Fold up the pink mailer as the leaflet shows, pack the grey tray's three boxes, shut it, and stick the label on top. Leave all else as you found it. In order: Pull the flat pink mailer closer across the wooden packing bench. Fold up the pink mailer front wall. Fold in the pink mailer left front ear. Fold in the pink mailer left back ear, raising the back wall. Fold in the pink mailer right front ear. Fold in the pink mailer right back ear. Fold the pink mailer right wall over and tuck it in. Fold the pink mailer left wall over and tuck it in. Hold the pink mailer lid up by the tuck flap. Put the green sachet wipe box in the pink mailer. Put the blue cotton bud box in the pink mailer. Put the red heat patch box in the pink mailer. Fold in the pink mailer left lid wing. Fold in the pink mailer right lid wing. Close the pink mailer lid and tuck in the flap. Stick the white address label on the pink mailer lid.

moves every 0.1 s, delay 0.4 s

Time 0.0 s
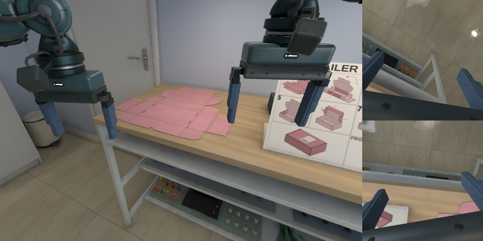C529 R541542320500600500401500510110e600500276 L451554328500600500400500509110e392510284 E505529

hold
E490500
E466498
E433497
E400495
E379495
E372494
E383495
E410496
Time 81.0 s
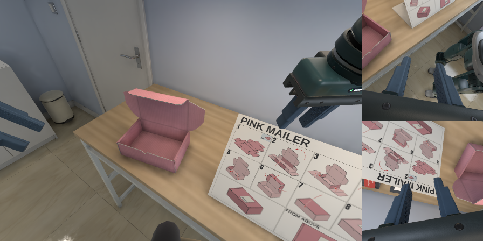C540 R554557312498596529400500493034e625526278 L439556304574567505507500400036e367543237 E496540

B500490505
B500493504
B500495503
hold
hold
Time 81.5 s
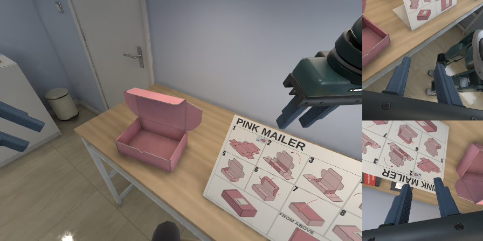C540 R554556312498596529400500493034e625526278 L439556304574567505507500400036e367543237 E496540

hold
R523501514498504500535
R546501528497507501500
R556502533496508501500
R555502533497509501500
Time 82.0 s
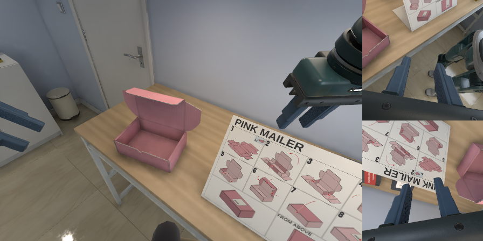C540 R554557312498596529400500493034e625526278 L439556304574567505507500400036e367543237 E496540

R554502533497509500500
R554501533497509500500
R556503532496509500500
R557506529496509501500e501499497
R558510523497509501500e502501495
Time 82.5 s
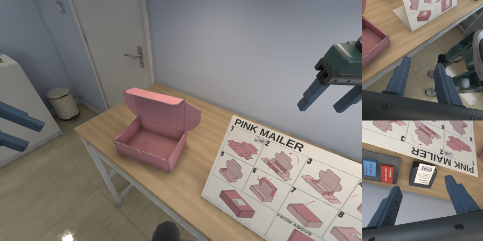C540 R581557329500597523400498508069e631534269 L439556304574567505507500400036e367543237 E496540

R559515516498509500500
R558523505497509500500
R556530497497509500500
R550537491497509500500
R543543488497508500500
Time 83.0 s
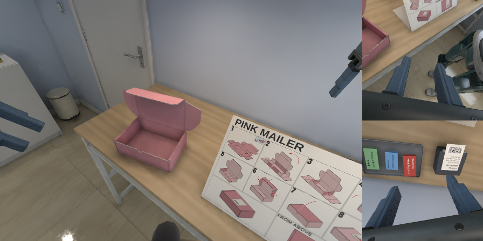C540 R612562342501599516403497524069e632536267 L439556304574567505507500400036e367543237 E496540

R533550490497508500500
R524556493496509500500
R516560496496509501500
R511557498497508501500
R505535499499505500500
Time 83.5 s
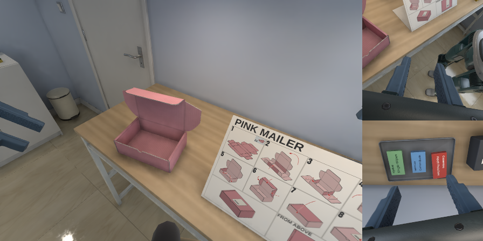C540 R637583338503600510408499539069e635542259 L439556304574567505507500400036e367543237 E496540

R501511500
hold
hold
R512516498504501497500
R524532496509501494500
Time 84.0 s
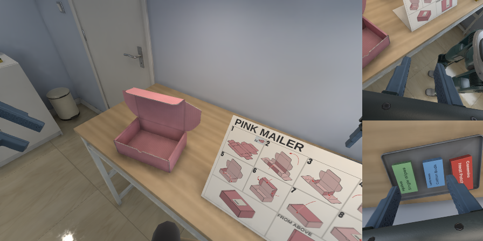C540 R642606337502600505413500550069e634545260 L439556304574567505507500400036e367543237 E496540

R528539494511501493500
R526540495512501493500
R524540498512502493500
R521538501511502494500
R513524501507501496500
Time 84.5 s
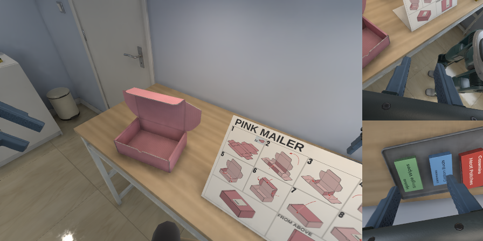C540 R650617335509598515414500551069e635546254 L439556304574567505507500400036e367543237 E496540

R505508500
hold
hold
R503509508
R507520514
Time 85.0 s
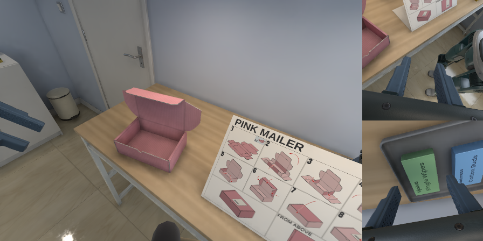C540 R658632335518594529415500553069e636547252 L439556304574567505507500400036e367543237 E496540

R508526515e494507528
R507525512e493507528
R505520509500500500500
R502517504
R501510501
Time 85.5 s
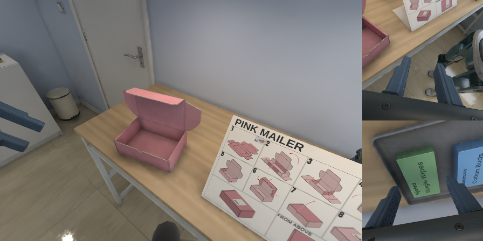C540 R661639339518594529415500553069e634549260 L439556304574567505507500400036e367543237 E496540

hold
hold
R500500500500500500497
R500500500
hold
